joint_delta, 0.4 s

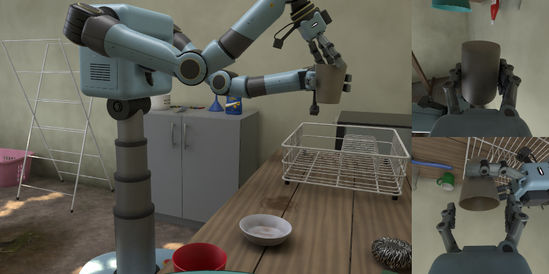R joints 67 -14 69 0 -99 -10, 715 -77 342, 53 20 -83, -35 94 1, 97. L joints 55 -12 47 77 -62 -78, 711 -94 300, 35 -94 -1, 94 35 -1, 71. Torso joints 433. Camera 774 -1041 348, -40 89 -21, 91 41 0

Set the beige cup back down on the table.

R490500502499508498499 L500500500500500500499
